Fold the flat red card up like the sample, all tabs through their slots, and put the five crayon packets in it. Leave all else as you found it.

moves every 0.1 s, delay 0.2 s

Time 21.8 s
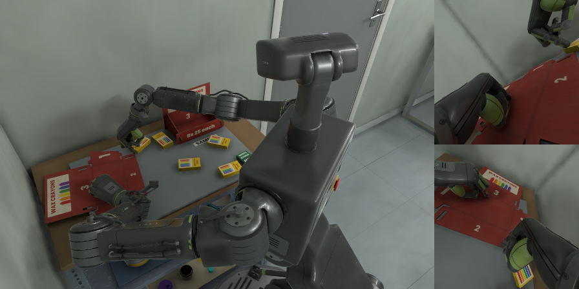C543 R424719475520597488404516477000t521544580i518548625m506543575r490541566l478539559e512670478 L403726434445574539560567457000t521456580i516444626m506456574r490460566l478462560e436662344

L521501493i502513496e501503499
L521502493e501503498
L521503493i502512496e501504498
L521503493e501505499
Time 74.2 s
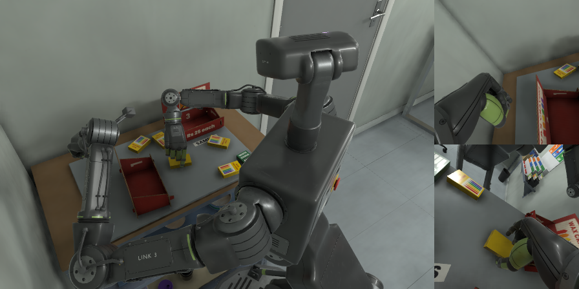C543 R467724469492600498526500403033t515513625i515580626m506543575r490540566l479539560e534676495 L413674423496598518581513443000t521456580i517453624m506456574r490460566l478462560e439670335

Rt500500499i500499500
Rt501505499i501494499m500500499l500500499
Rt501509499i501489498m500500497r500500497l500500497
Rt501511499i501488498l501500497
Rm500500497r500500497
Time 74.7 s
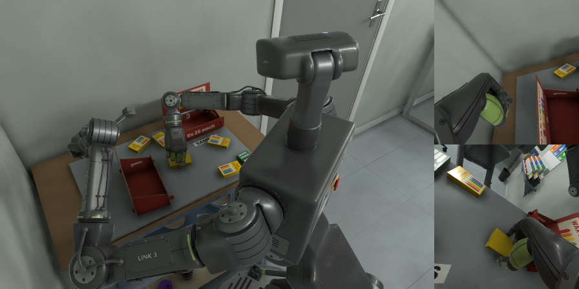C543 R467725469492600498526500403028t515516624i515575625m506543572r490540564l478539558e534677495 L413674423496598518581513443000t521456580i517453624m506456574r490460566l478462560e439670335

Rt500512498i501488498m500500497r500500497l501501498
R501494499m500500497l501501498
R501486499m500500497r500500497l500500498
R500472498500499500500m500500497r500500497l500500498
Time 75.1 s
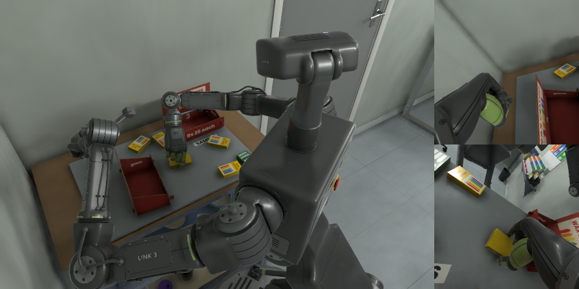C543 R467724469492600498526500403027t515516624i515574625m506543569r490540561l479540555e534677495 L413674423496598518581513443000t521456580i517453624m506456574r490460566l478462560e439670335

R499459496500498500500
R495458488500497500500m500500497r500501498l500501498
R489464477500497500500
R483476466500496500500e474488486
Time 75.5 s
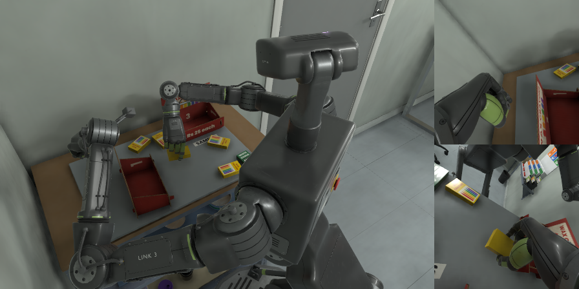C543 R466709467492600498528500404027t515516624i515574625m506543566r490540558l479540553e531671495 L413674423496598518581513443000t521456580i517453624m506456574r490460566l478462560e439670335

R479488458500496500500m500501498r499501499l500501499e470491480
R477495454500496500500e468495474
R476498453500496500500e468496470
R477503454500496500500r500501499
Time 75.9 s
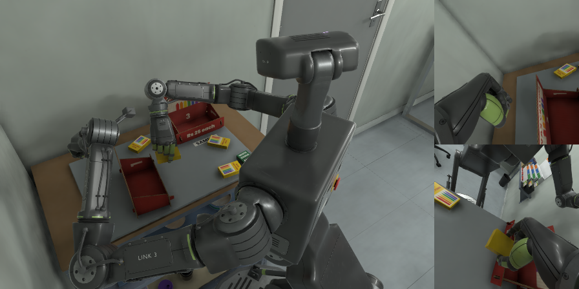C543 R455703447492600497535500406028t515516624i515574625m506544563r490542557l478542551e519667487 L413674423496598518581513443000t521456580i517453624m506456574r490460566l478462560e439670335

R479510457500497501500
R484521467500497501500
R490533478500497501500
R495537489
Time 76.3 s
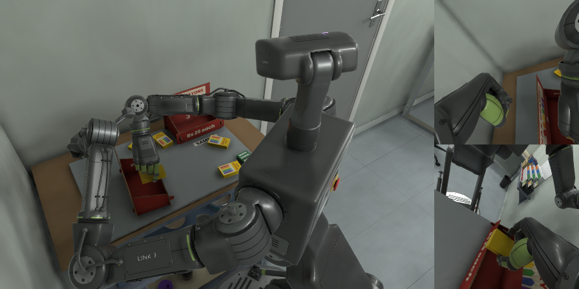C543 R446710430493600497540500408028t515516624i515574625m506544563r490542556l478542551e508668473 L413674422496598518581513443000t521456580i517453624m506456574r490460566l478462560e439670335

R499533497499499501500
R501524500
R501514500t501511499i501489498
R501505500t501505500i501495500
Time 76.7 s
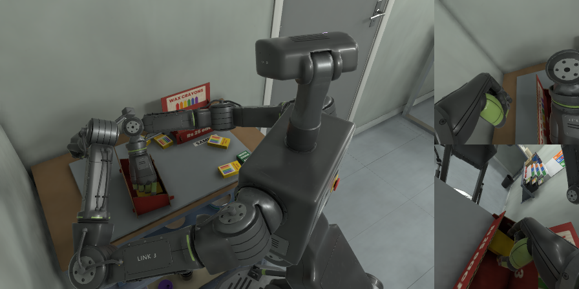C543 R445723428492600496541500409028t515516624i515574625m506544563r490542556l478542551e507674468 L413674423496598518581513443000t521456580i517453624m506456574r490460566l478462560e439670335

R502501500t500499500i500501500
Rt500498500i500503500
Rt500496500i500505500
Rt500495500i500507500m500499503r500499502l500499502
Ri500508500m500500506r500499504l501498503
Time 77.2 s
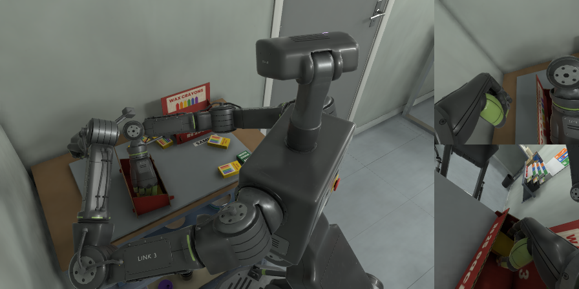C543 R445724428492600496541500409031t515514624i515576625m506544563r490542556l478542551e507674468 L413674422496598518581513443000t521456580i517453624m506456574r490460566l478462560e439670335

Rt500496500i500507500m500500506l501498506
Ri500506500m500500506r500499506
Rm500500505l500500503
Rt501499500m500500504r500499504l500500502
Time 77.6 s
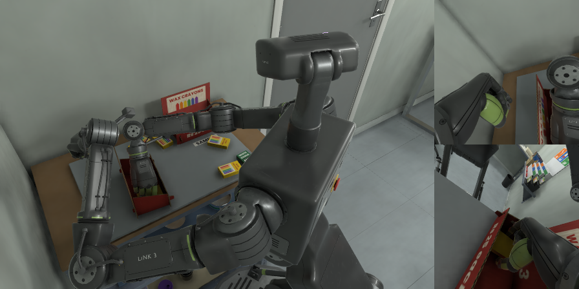C543 R445724428492600496541500409038t514510624i515583625m506544570r490541561l479539557e507674468 L413674422496598518581513443000t521456580i517453624m506456574r490460566l478462560e439670335

Rr500500502
Rt501501500i501500500r500500502l500499502
Rt501506500i501494500m500500499r500501500l501500500
Rt501511500i501489500m500500497r500500497l501500497
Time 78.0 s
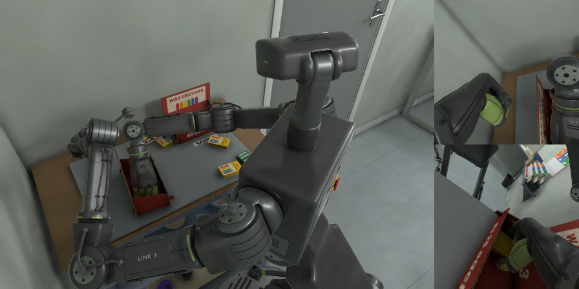C543 R445724428492600496541500409039t515509624i515584625m506544574r490540566l478539559e507674468 L413674422496598518581513443000t521456580i517453624m506456574r490460566l478462560e439670335

Rt501511500l501500497
R502495501t500507500i500494500m500500497r500500497l501500497
R502487501i500495500m500500497r500500497l500500498
R501472500500504499500t500499500i500501500m500500497e499487507
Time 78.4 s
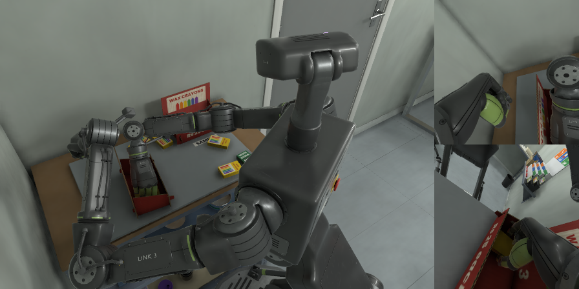C543 R445724428492600496541500409028t515517624i516577625m506544571r490540562l479539556e507674468 L413674422496598518581513443000t521456580i517453624m506456574r490460566l478462560e439670335

R502459500500509499500m500500499r500501500l500501500e501484513
R502453502499518499500m500500502r500501502l500500502e506487519
R502453503498526499500t500496500i500504500m500500504r500500502e511490523
R499457509498531499500r500500502
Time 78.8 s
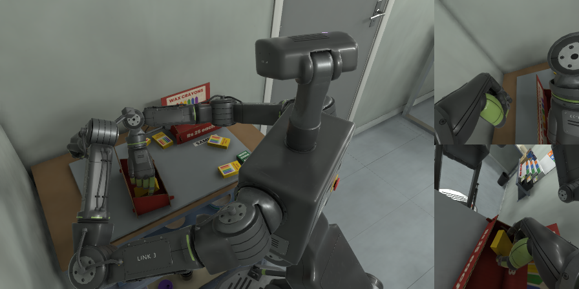C543 R445708428492600497527499404030t515516624i516578625m507544569r490541562l479540556e508669474 L413674422496598518581513443000t521456580i517453624m506456574r490460566l478462560e439670335

R496464518498533498500t500496500i500504500m500500503r500500502l500500502
R493476528497534498500t500497500i500503500m500500502
R490487537497534498500m500500502r500500502l500500502
R488494542498534498500
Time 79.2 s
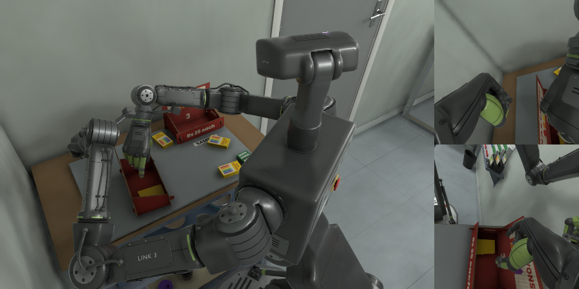C543 R443693436493600498478496402037t515511624i515583625m506544573r490541564l478539558e515666484 L413674422496598518581513443000t521456580i517453624m506456574r490460566l478462560e439670335

R488497543498533499500
R488499543498533499500r500500501e516496516
R488499543498533498500
R487498543498534498500
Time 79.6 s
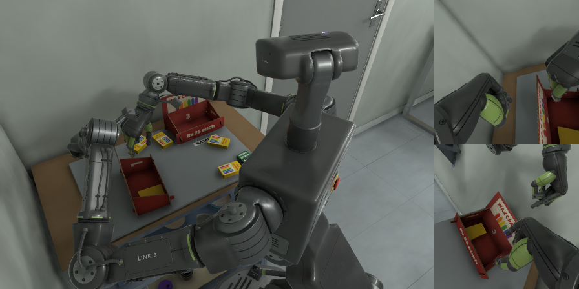C543 R436692457495600498428495430038t515510624i515584625m506544574r490541566l478539559e523665492 L413674423496598518581513443000t521456580i517453624m506456574r490460566l478462560e439670335

R487498543498534499500
R487500543499533499500
R488500543499533499500
R488504540498534498500
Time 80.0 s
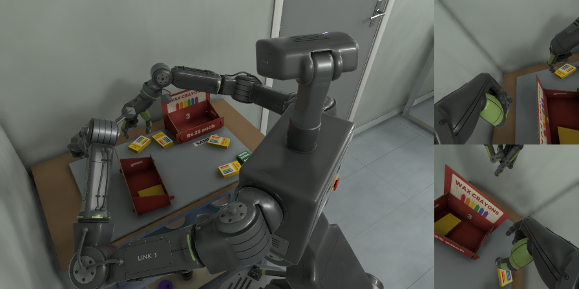C543 R431692474496600497405496469039t515510624i515584625m506544574r490541566l478539559e527663496 L413674423496598518581513443000t521456580i517453624m506456574r490460566l478462560e439670335

R489512536498534498500
R492522527498533499500
R495532516498532499500
R498532508499528499500e494510492
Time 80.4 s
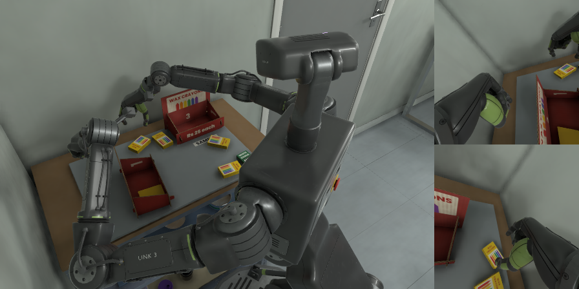C543 R426699491497600495403498525039t515510624i515584625m506544574r490541566l478539559e526663495 L413674423496598518581513443000t521456580i517453624m506456574r490460566l478462560e439670335

R500526502500521499500
R501515499500512499500
hold
R501499499500501500500
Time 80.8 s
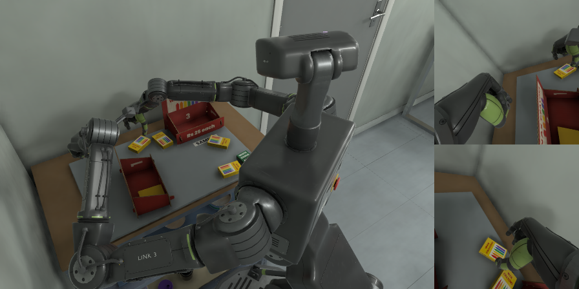C543 R425709493497600496413500549039t515510624i515584625m506544574r490541566l478539559e524667492 L413674423496598518581513443000t521456580i517453624m506456574r490460566l478462560e439670335

R501499499
hold
R501502500
R501508501
R501516502
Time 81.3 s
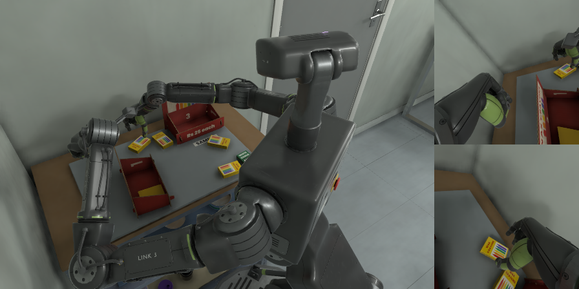C543 R425709493497600496414500550039t515510624i515584625m506544574r490541566l478539559e524667492 L413674423496598518581513443000t521456580i517453624m506456574r490460566l478462560e439670335

R501524503500501500500
R501526503
R501523501t500501500i500499500
R501517500t500506500i500493500
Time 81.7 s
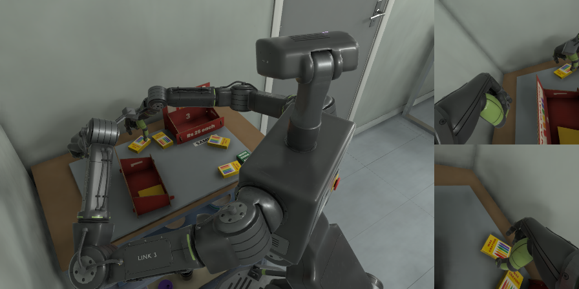C543 R425718494498600496414500551039t515510624i515584625m506544574r490541566l478539559e524671490 L413674423496598518581513443000t521456580i517453624m506456574r490460566l478462560e439670335

R501509500t500505500i500495500m500500499r500500499
R501503500t500504500i500495500m499500500r499500500
Rt500503500i500495500
Rt500503500m500500501
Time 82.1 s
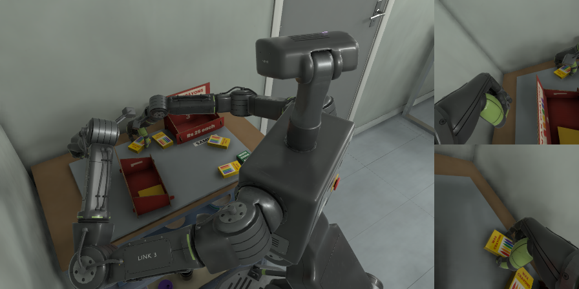C543 R425725494498600496414500551031t515515625i515578625m506544574r490541566l478539559e525674489 L413674423496598518581513443000t521456580i517453624m506456574r490460566l478462560e439670335

Rt500499500i499500500
Rt500504499i500496499m500500499
Rt501509499i501491499m500500497r500500497l501500498
Rt500512498i501489498
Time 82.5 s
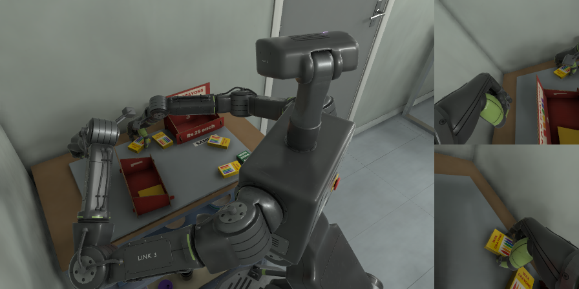C543 R425725494498600496414500551030t515515624i515576625m506544574r490540566l478539559e524674489 L413674423496598518581513443000t521456580i517453624m506456574r490460566l478462560e439670335

R502493500m500500497r500500497l501501497
R502485500t500512498i501488498m500500497r500500497
R502472498500501500500m500500497l501500498
R502460496m500500497r500500497l500500498e497482506
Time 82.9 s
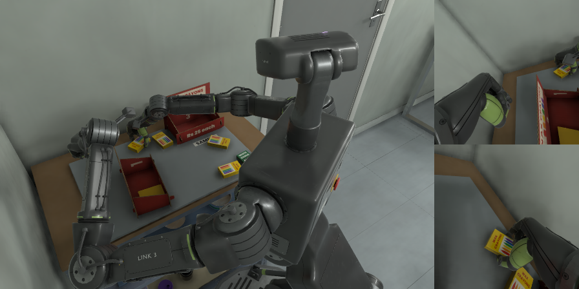C543 R425720494498600496414500551027t515517624i515575625m506544569r490540562l479540556e525673490 L413674423496598518581513443000t521456580i517453624m506456574r490460566l478462560e439670335

R504458487500502500500t501512499m500500497l500500498e497480506
R507464474m500500497r500501497l500500498e496487502
R509476462500502500500e496496498
R511488454m500500497r500501498l500501498e494501495
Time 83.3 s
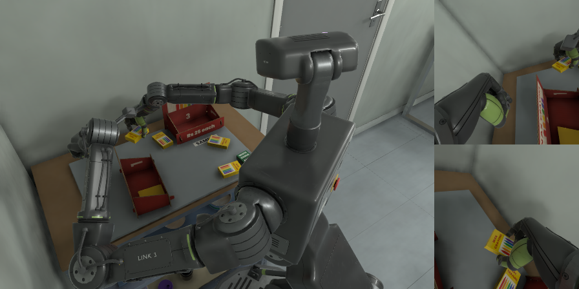C543 R427704486497600496415500553027t515517624i515575625m506544566r490541559l478540553e524666492 L413674423496598518581513443000t521456580i517453624m506456574r490460566l478462560e439670335

R512496449500502499500
R512499448
R512502448499502500500m500501499r500501499l500501499
R512504450499502500500
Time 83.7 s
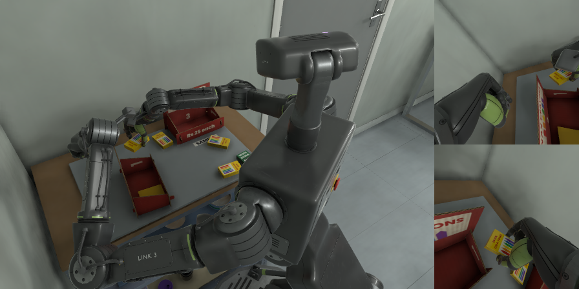C543 R432703464497600496417500556027t515517624i515575625m506544563r490541557l478541552e521668489 L413674423496598518581513443000t521456580i517453624m506456574r490460566l478462560e439670335

R511514457500502500500
R508527467
R505535480500501499500e498516489
R503536491e502515493
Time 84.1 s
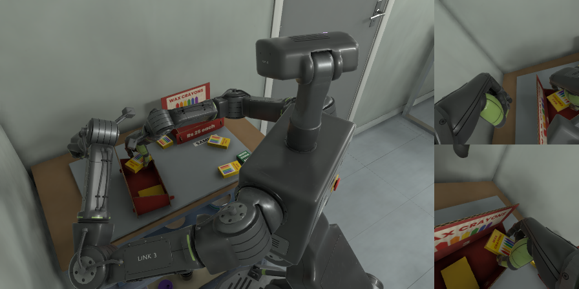C543 R435712446497600496418500558028t515517624i515575625m506545563r490542556l478542551e517674482 L413674422496598518581513443000t521456580i517453624m506456574r490460566l478462560e439670335

R502530498e504513496
R502520500t501511498i501489498r500501499
R501510501t500505499i500495499
R501503500t500499500i500501500r500499500
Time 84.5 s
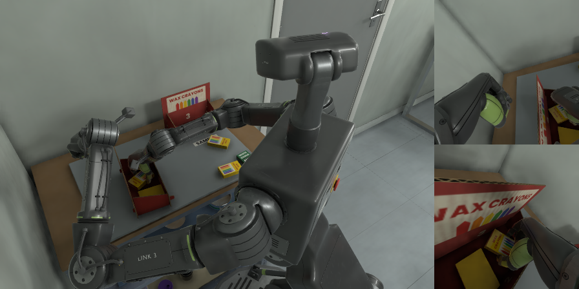C543 R436723445498600496419500558028t515517624i515575625m506545563r490542556l478542551e518679480 L413674423496598518581513443000t521456580i517453624m506456574r490460566l478462560e439670335

R501500500t500498500i500502500r500499501
Rt500496500i500504500
Rt500495500i500506500m500499503r500499502l501499502
Ri500506500m500499506r500499504l500499502
Rt500498500i500505500m500500506l501498505
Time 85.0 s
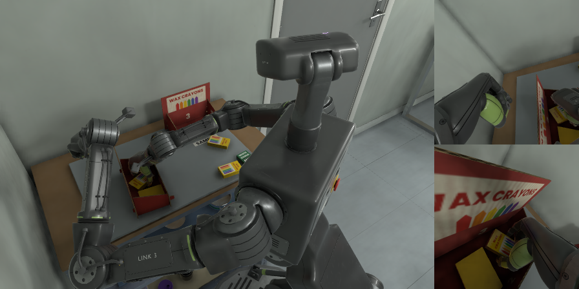C543 R436724445497600496419500558033t515513624i515578625m506545563r490542557l478542551e518680480 L413674423496598518581513443000t521456580i517453624m506456574r490460566l478462560e439670335

Rm500500506r500499506l500499504
Ri501500500m500500505l500500503
Rt501500500i500499500m500499504r500500504l500500503
Rr500500502
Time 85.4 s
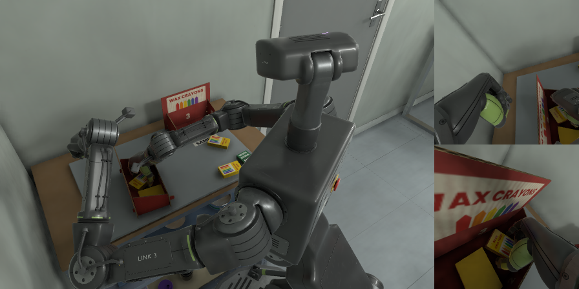C543 R436724445497600496419500558038t515511624i515584625m506544571r490540563l478540556e518680480 L413674423496598518581513443000t521456580i517453624m506456574r490460566l478462560e439670335

R502499501
Rt500501500m500500501
Rl501499501
hold
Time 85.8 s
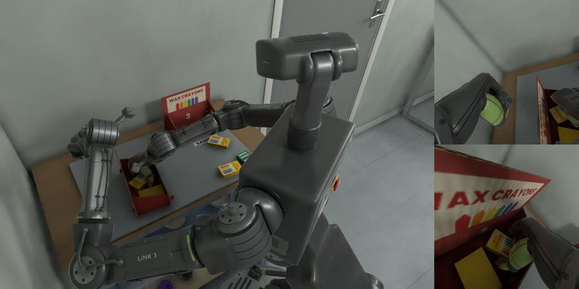C543 R436724445497600496419500558037t515511624i515583625m506543574r490540566l479539559e519680480 L413674422496598518581513443000t521456580i517453624m506456574r490460566l478462560e439670335

hold
R501490500
R502480500500499501500
R503468500500494501500
R507460501501487501500
R514461503501478501500e513479524
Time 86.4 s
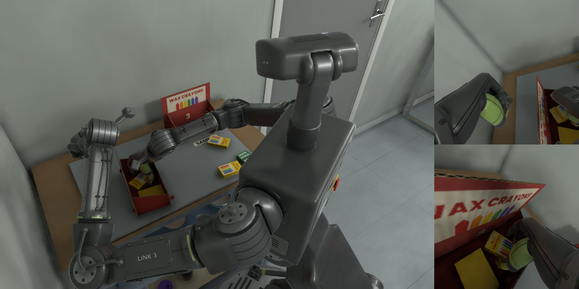C543 R436716445497600496417500555037t515511624i515583625m506543574r490540566l479539560e518677482 L413674422496598518581513443000t521456580i517453624m506456574r490460566l478462560e439670335

R523470504502471501500t500499500i500501500
R531481506502467502500
R538491507502466501500
R541497507502466501500t500499500
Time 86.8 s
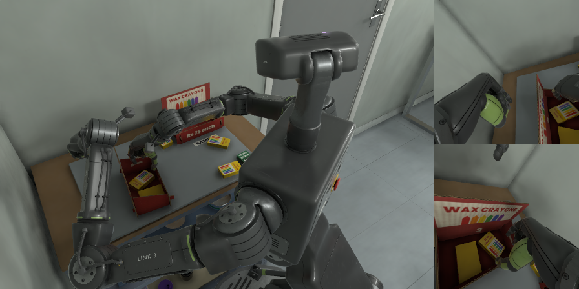C543 R443704446496600497403497524037t515511624i515583625m506543574r490540566l479539560e528670494 L413674422496598518581513443000t521456580i517453624m506456574r490460566l478462560e439670335

R541499507501466501500
R541500507501466501500
R541500507501467501500
R541500507502467501500
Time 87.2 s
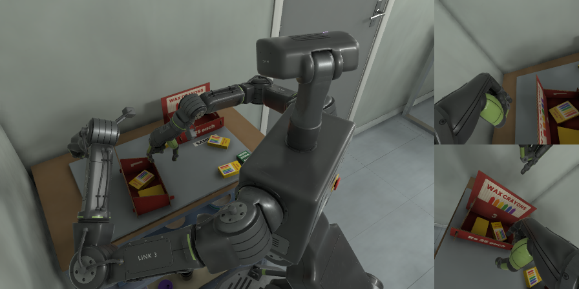C543 R462703450495600498406495466038t515510624i515584625m506543574r490540566l479539560e547667504 L413674423496598518581513443000t521456580i517453624m506456574r490460566l478462560e439670335

R540500507502466501500
R540500507501466501500
R541500507501466501500
R541500507502466501500
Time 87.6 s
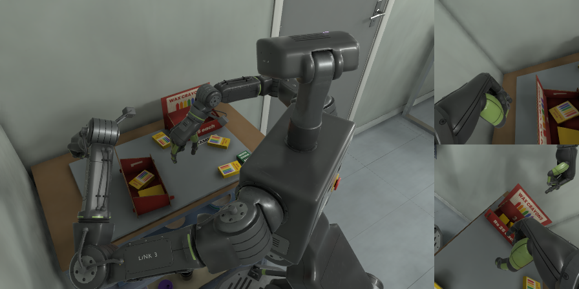C543 R478702453494600499430495429038t515510624i515584625m506543574r490540566l479539560e562664509 L413674423496598518581513443000t521456580i517453624m506456574r490460566l478462560e439670335

R541501507502466501500
R541501507502466500500e514495502
R540501507502466500500e511494502
R539504507502466501500
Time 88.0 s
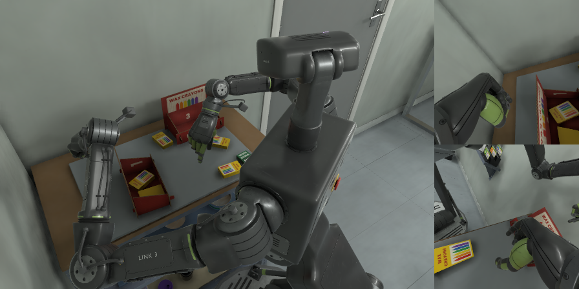C543 R498703456492600498480496402038t515510624i515584625m506543574r490540566l479539560e571662510 L413674423496598518581513443000t521456580i517453624m506456574r490460566l478462560e439670335

R536508506502466501500
R528512504502471500500
R518515503502477499500
R509511501502486499500
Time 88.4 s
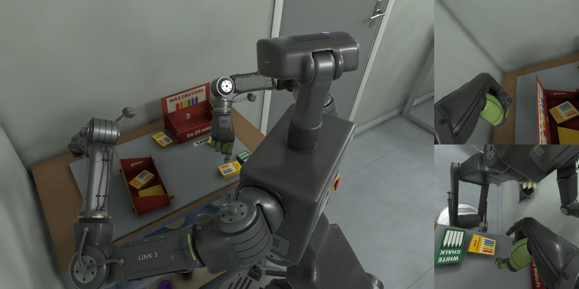C543 R511705459491599496524499403038t515510624i515584625m506543574r490540566l479539560e574662510 L414674423496598518581513443000t521456580i517453624m506456574r490460566l478462560e439670335

R503505500501494500500
hold
hold
hold
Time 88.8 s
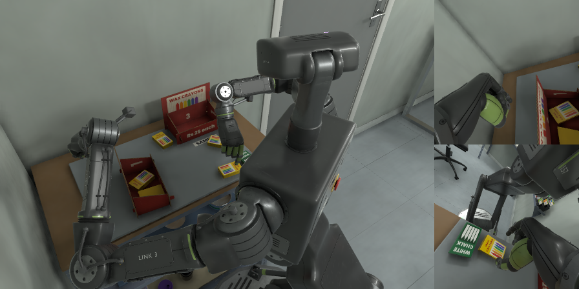C543 R515709460492600496541500409038t515510624i515584625m506543574r490540566l479539560e573664510 L413674423496598518581513443000t521456580i517453624m506456574r490460566l478462560e439670335

hold
hold
hold
R500499498
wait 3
